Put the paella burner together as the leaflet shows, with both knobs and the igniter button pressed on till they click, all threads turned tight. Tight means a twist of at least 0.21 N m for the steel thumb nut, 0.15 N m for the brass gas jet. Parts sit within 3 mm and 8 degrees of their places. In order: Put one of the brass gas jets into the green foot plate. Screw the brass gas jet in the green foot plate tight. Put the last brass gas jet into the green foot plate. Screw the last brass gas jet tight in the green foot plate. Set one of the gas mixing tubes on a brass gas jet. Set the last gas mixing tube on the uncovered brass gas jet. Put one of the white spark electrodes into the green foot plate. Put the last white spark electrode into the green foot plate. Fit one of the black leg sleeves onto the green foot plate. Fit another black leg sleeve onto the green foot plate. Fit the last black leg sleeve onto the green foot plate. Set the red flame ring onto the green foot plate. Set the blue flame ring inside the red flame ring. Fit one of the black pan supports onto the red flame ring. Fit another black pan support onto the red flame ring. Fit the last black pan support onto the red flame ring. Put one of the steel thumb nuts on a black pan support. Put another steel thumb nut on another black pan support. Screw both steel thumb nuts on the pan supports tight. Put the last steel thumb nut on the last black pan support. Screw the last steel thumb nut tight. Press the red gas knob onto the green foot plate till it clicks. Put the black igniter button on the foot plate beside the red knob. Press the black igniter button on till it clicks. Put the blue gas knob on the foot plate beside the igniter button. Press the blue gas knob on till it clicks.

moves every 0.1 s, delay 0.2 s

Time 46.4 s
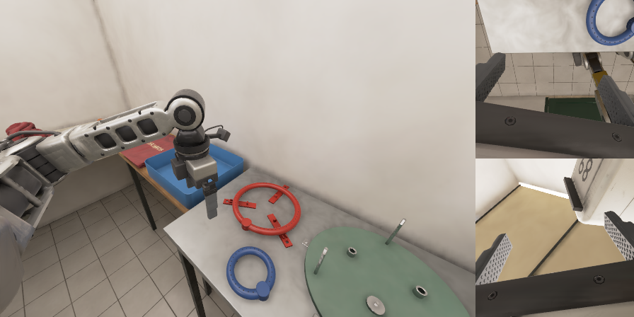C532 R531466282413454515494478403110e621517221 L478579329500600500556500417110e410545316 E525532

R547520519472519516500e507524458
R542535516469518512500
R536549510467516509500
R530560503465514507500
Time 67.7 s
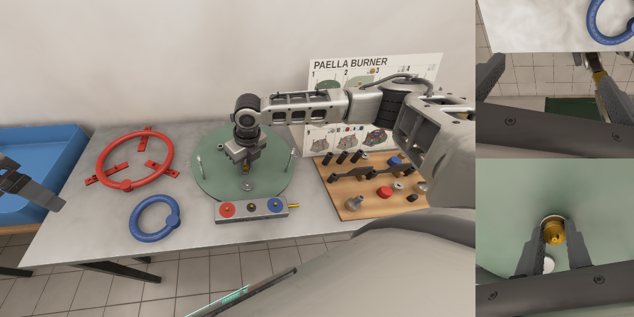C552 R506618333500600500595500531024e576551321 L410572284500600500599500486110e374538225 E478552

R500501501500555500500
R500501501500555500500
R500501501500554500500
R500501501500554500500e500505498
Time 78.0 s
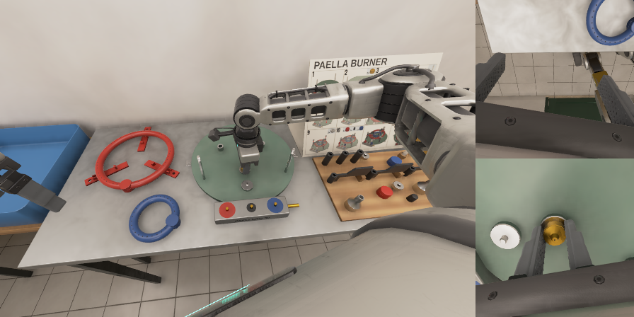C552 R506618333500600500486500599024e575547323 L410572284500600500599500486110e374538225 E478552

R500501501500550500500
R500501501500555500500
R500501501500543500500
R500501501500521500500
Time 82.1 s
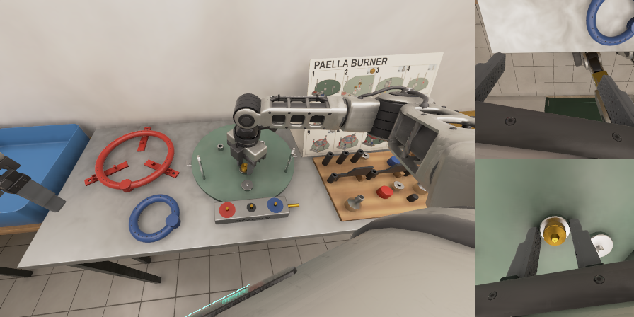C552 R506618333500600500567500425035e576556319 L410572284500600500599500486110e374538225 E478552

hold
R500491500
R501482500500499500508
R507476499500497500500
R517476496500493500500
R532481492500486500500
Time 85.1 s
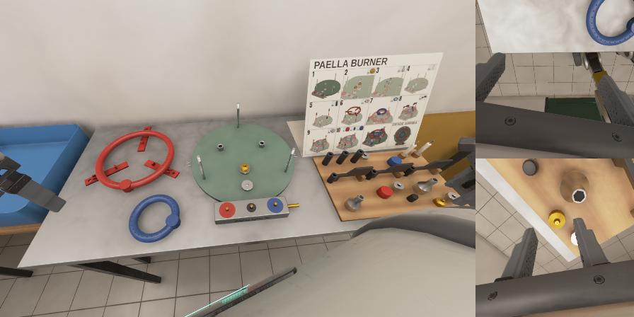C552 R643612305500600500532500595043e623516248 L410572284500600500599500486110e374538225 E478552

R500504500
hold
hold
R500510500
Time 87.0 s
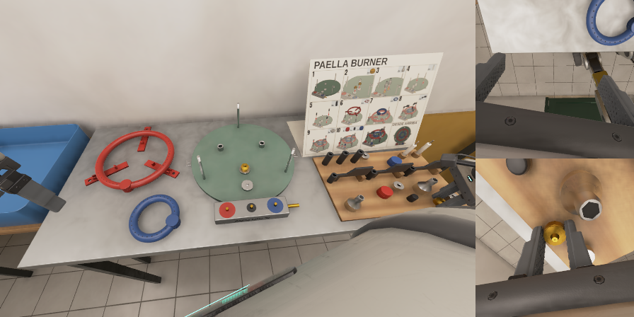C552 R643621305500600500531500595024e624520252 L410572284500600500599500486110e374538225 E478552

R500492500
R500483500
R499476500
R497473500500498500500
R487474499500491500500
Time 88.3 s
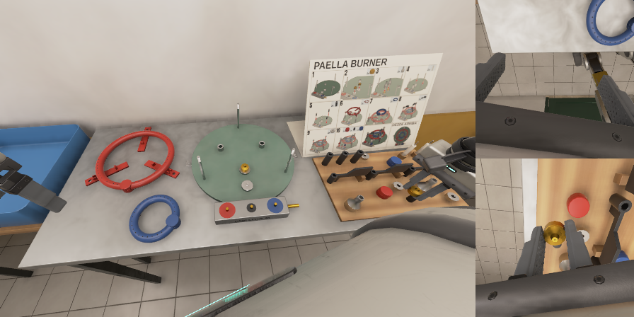C552 R604602304500600500444500583024e622510245 L410573284500600500599500486110e374538225 E478552

R437498508500458501500
R437502509500458501500
R438505510500458501500
R438508511500459501500
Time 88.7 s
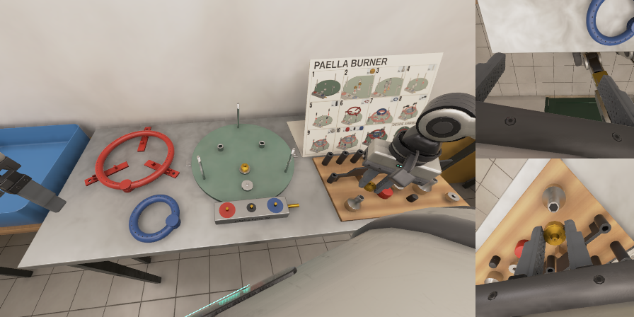C552 R576601307501600500405501531024e624517263 L410572284500600500599500486110e374538225 E478552

R438509511500459500500
R438510511500458500500
R438510512500458501500
R437510511500458501500e453533556
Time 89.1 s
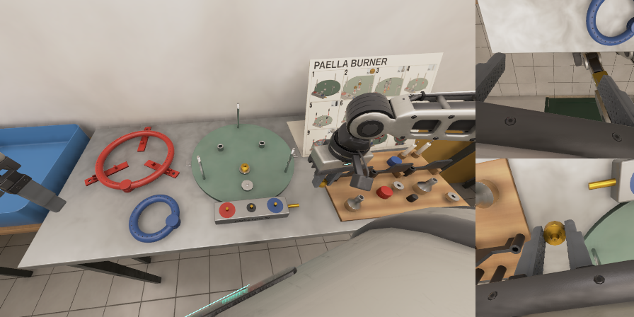C552 R548605312501600500405501468024e615534291 L410572284500600500599500486110e374538225 E478552

R437510510500458500500
R439510510500459500500
R442511508500462501500
R455511505500470501500
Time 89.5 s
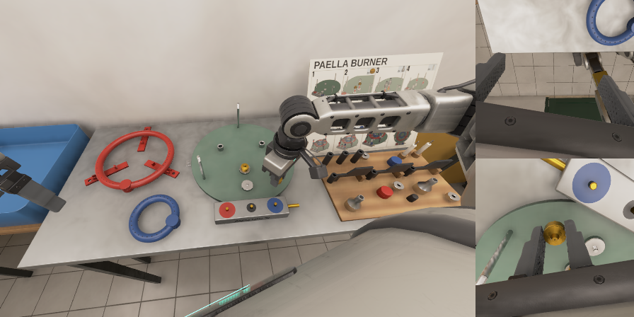C552 R518610318501600499449500414024e592548313 L410572284500600500599500486110e374538225 E478552

R471510502500480501500
R486506501500490501500
hold
hold
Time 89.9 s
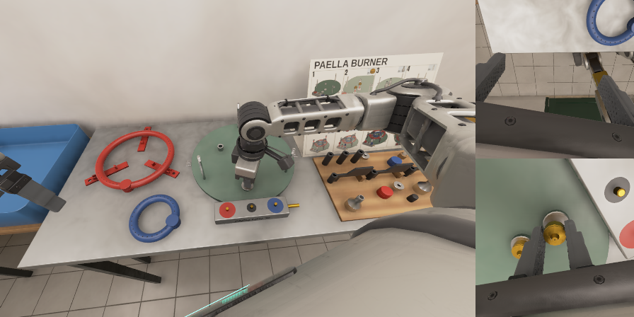C552 R507614319501600500473500404024e579552320 L410572284500600500599500486110e374538225 E478552

hold
R500501500
R500502500
R500503499500500499500
R501503499
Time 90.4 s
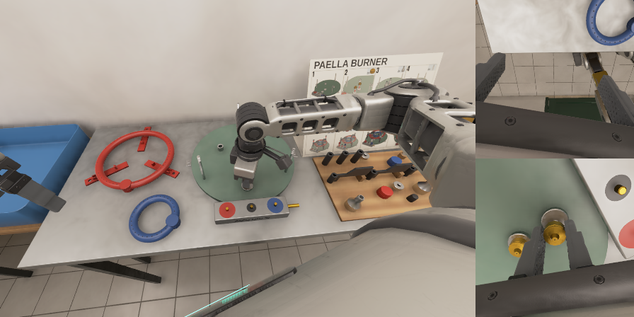C552 R507614319500600500473500404024e579552320 L410572284500600500599500486110e374538225 E478552

R501503500
R500503500
R500504500
R500504500
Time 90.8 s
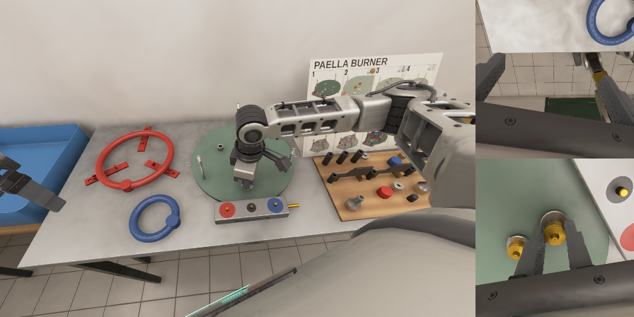C552 R507616319501600500473500404024e578553320 L410572284500600500599500486110e374538225 E478552

R500504500
R500504500
R500503501
hold
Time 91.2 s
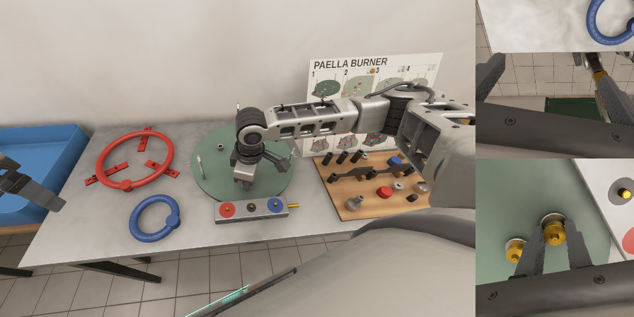C552 R507617318501600500473500404024e578553319 L410572284500600500599500486110e374538225 E478552

hold
R500503501500523500500
R499503501501545501500
R499503501501553501500
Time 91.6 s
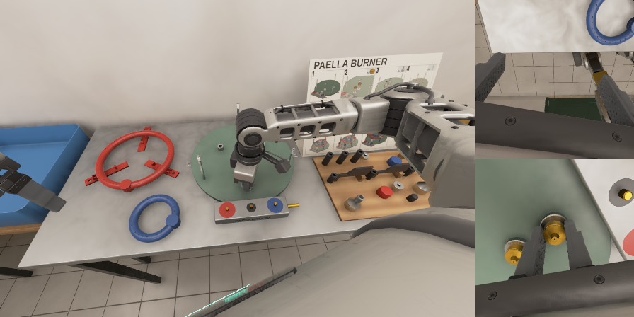C552 R507617319501600499460500408024e578554319 L410572284500600500599500486110e374538225 E478552

R500503501500554500500
R500503501500555500500
R500503501500555500500
R500503501500554500500
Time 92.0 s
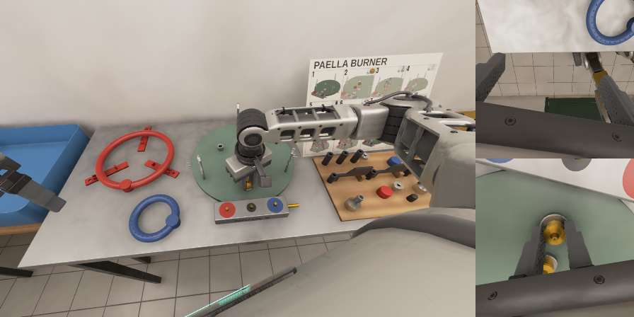C552 R507617319500600500403500475024e579558317 L410572284500600500599500486110e374538225 E478552

R500503501500554500500
R500503501501555500500
R499503501501555500500e499508496
R499503501500554500500
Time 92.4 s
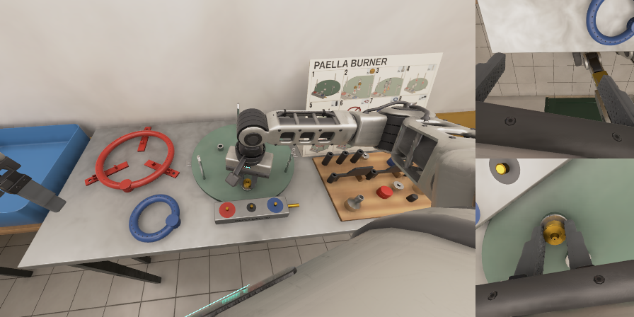C552 R507617319500600500410500544024e579562315 L410572284500600500599500486110e374538225 E478552

R499503501500554500500
R500503501500555500500
R500503501500555500500
R499503501500555500500
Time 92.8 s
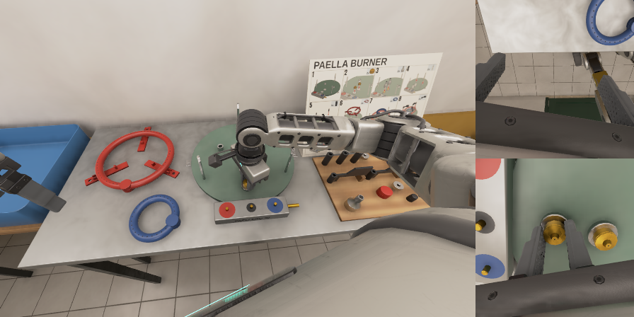C552 R507618319500600500470500596024e579566313 L410572284500600500599500486110e374538225 E478552

R499503501500554500500
R499503501500554500500
R499503501500555500500
R499503501500555500500
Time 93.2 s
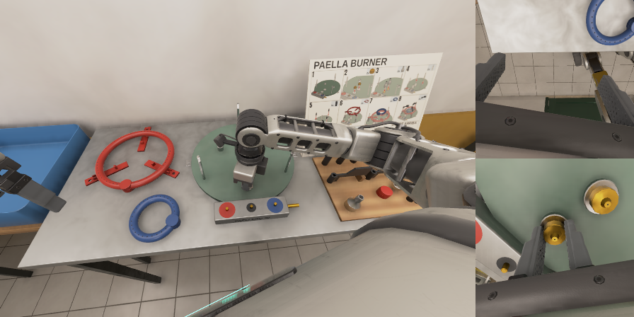C552 R507618319501600500558500582024e578571310 L410572284500600500599500486110e374538225 E478552

R499503501501554500500
R499503501501554500500e497512491
R500503501500555500500e500504496
R500503501500555500500e500502498
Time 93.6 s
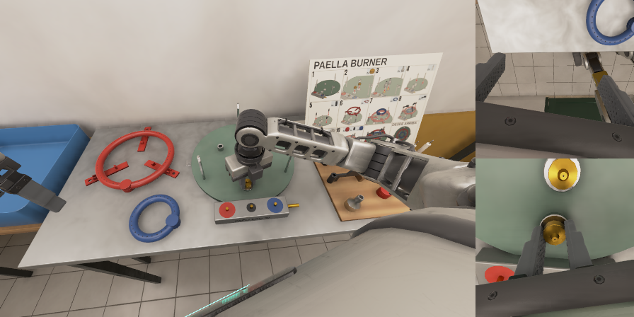C552 R507618319501600500597499524024e576577306 L410572284500600500599500486110e374538225 E478552

R500503501501554500500e501501499
R499503501501554500500e501500500
R499503501500555500500e500502499
R499503501500555500500
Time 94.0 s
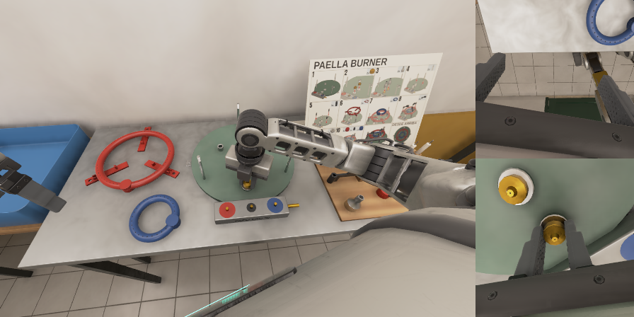C552 R507618319501600500584499446024e576577306 L410573284500600500599500486110e374538225 E478552

R500503501501551500510
R500503501501532500509
hold
R499499500500502500500
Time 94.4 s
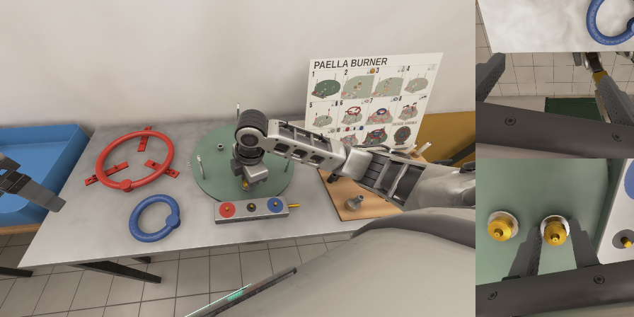C552 R507618319501600500532500405033e575581303 L410572283500600500599500486110e374538225 E478552

R499500500500497500500
R500500500500477500500
R500500500500456500500e507486511
R500500500500447501500
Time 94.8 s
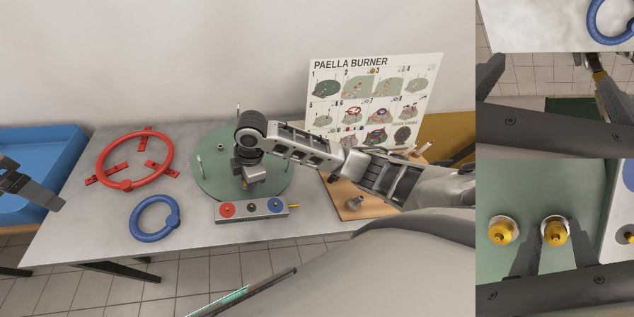C552 R507618319501600500544500410033e575580304 L410572284500600500599500486110e374538225 E478552

R500500500499446500500
R500500500499446500500
R500500500500446500500
R500500500500446500500
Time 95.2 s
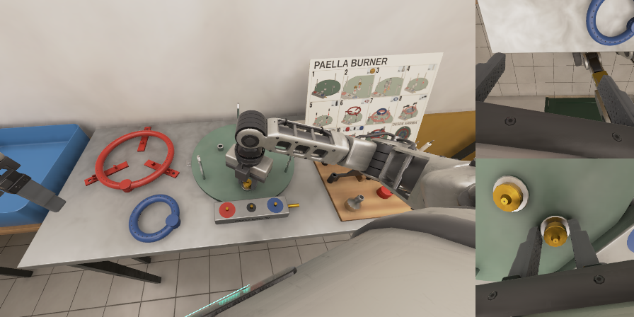C552 R507618319501600500595499470033e577573308 L410572284500600500599500486110e374538225 E478552

R500499500499446500500
R500500500499446500500
R500500500500446500500e502486508
R500500500500446500500
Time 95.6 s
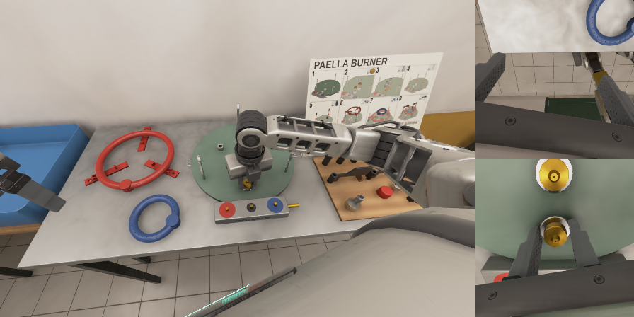C552 R507618319501600500587500549033e578568311 L410572284500600500599500486110e374538225 E478552

R500500500500446500500
R500500500500446500500
R500500500499446500500
R500500500499446500500
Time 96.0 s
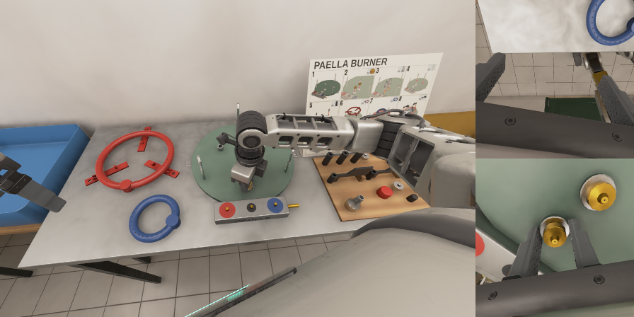C552 R507618319501600500513500599033e579563314 L410573284500600500599500486110e374538225 E478552

R500500500500446500500
R500500500500446500500
R500500500500446500500
R500500500500446500500
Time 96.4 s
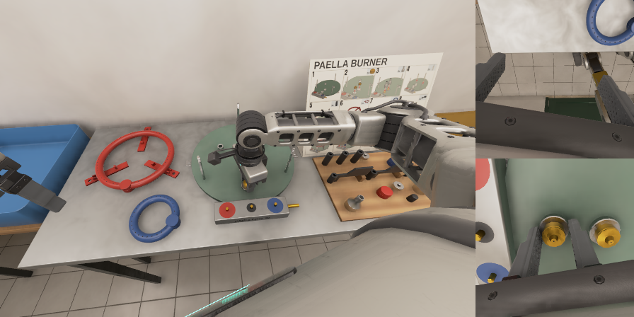C552 R507618319501600500444500583033e579560316 L410573284500600500599500486110e374538225 E478552

R500500500499446500500
R500500500499446500500e500489505
R500500500500446501500
R500500500500446501500
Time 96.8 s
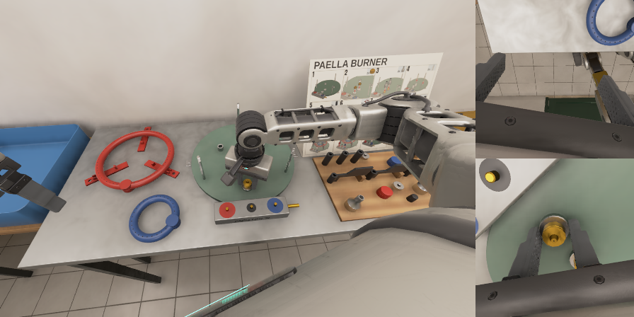C552 R507618319501600500400501506033e578556318 L410573284500600500599500486110e374538225 E478552

R500500500500446500500
R500500500500446500500
R500500500500446500500
R500500500500446500500
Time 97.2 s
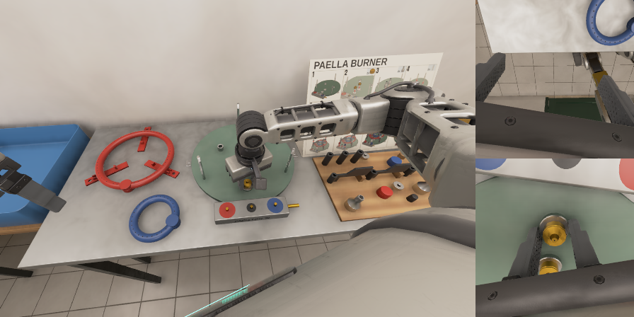C552 R507619319500600500421500439033e578552320 L410573284500600500599500486110e374538225 E478552

R500500500500449500500
R500500500500468500500
hold
hold
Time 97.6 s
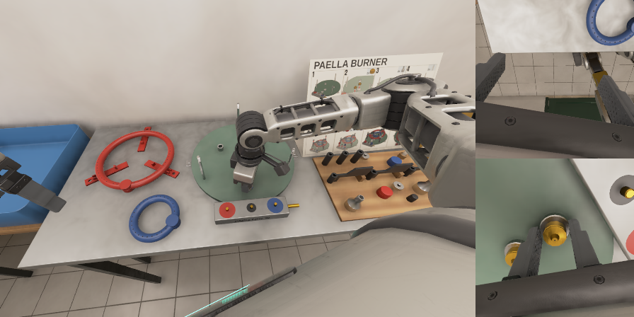C552 R507619319500600500478500403033e578550321 L410573284500600500599500486110e374538225 E478552

R500500500500500500487
hold
hold
hold
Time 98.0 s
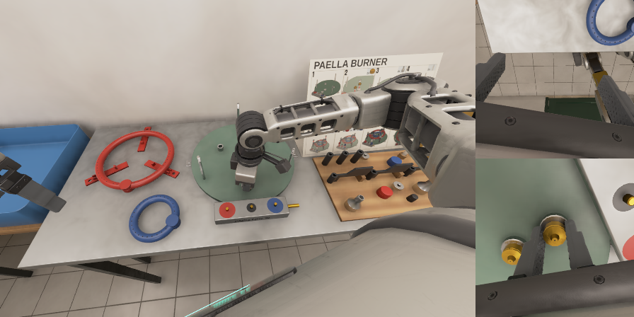C552 R507619318500600500479500402024e578550321 L410573284500600500599500486110e374538225 E478552

R500500501500501500494
hold
R500500501500500500500
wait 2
R500500501500523500500
R500500501500546500500e500503499
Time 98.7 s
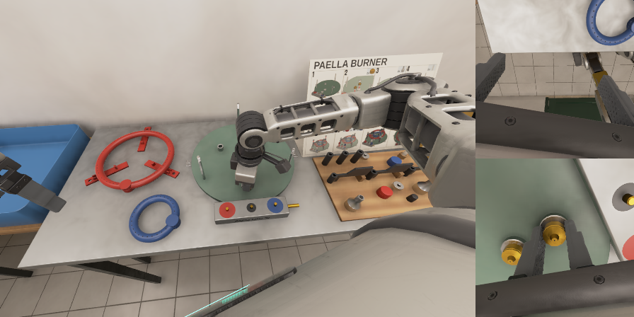C552 R507619319500600500478500402024e578550321 L410573284500600500599500486110e374538225 E478552

R500500500500553500500
R500500500500554500500
R500500500500554500500
R500500500500554500500
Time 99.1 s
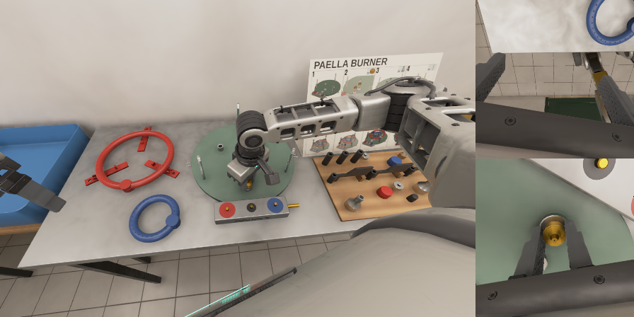C552 R507618319500600500418500443024e578552320 L410572283500600500599500486110e374538225 E478552

R500500500500554500500
R500500500500554500500
R499500500500554500500
R499500500500554500500
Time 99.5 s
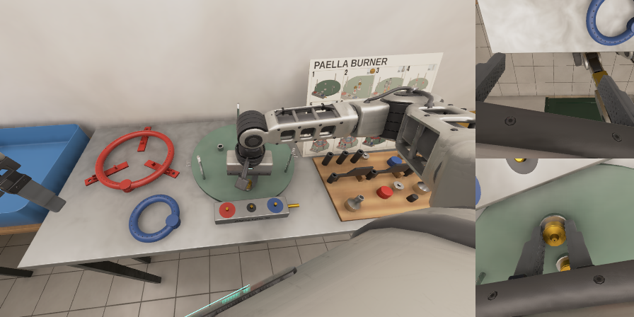C552 R507618319500600500402500521024e579556318 L410572284500600500599500486110e374538225 E478552

R499500500500555500500
R499500500500555500500e499505498
R499500500500554500500
R499500500500554500500
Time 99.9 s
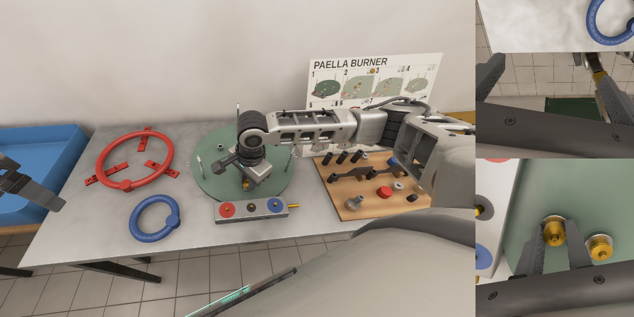C552 R507618319500600500459500591024e579559316 L410572284500600500599500486110e374538225 E478552

R499500501500554500500
R499500501500554500500
R499500501500554500500
R499500501500554500500
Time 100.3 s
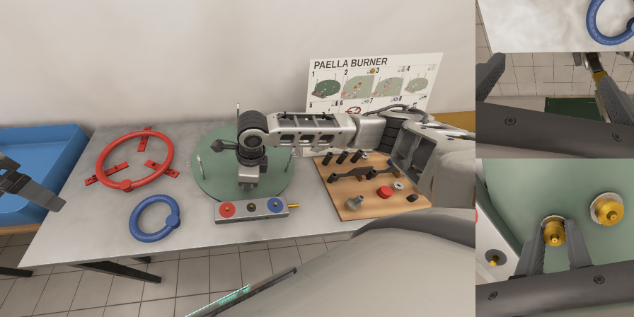C552 R507618318500600500529500596024e579563314 L410572284500600500599500486110e374538225 E478552

R499500501500554500500
R499500501500554500500
R499500501500554500500
R499500501500555500500
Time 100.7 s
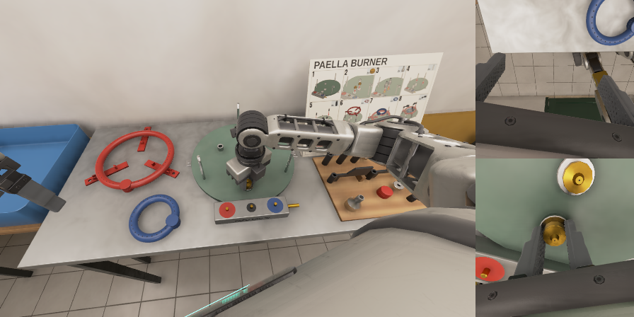C552 R507618318500600500594500535024e579569311 L410572284500600500599500486110e374538225 E478552

R499500501501555500500e497510494
R499501501501554499500
R499501501500554500500
R499501501500554500500
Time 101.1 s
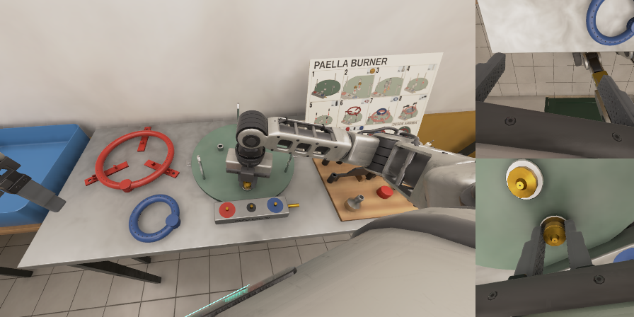C552 R507618318500600500593500464024e577573308 L410572284500600500599500486110e374538225 E478552

R499501501500554500500
R500501501501551500510
R500501501501532500509e497506495
R500501500500511500500
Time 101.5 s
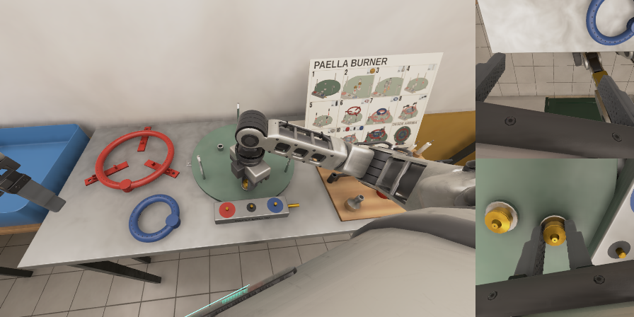C552 R507618319500600500539500408034e576580303 L410572284500600500599500486110e374538225 E478552

hold
R499501500500496500500
R499501500500477500500
R500501500500456500500
